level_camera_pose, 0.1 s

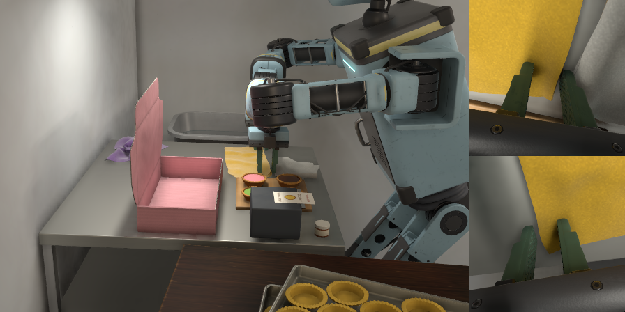R 103 566 1624, -1 100 1, -100 -1 -6, 24. L 110 566 1426, 0 100 0, 100 0 5, 29. Base. Camera 580, 1 35 94, 100 -3 0
R526642656499600501400499494024 L528641606500600500600500505029 B500500500

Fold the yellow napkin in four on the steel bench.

R526642656499600501400499494020 L528641606500600500600500505026
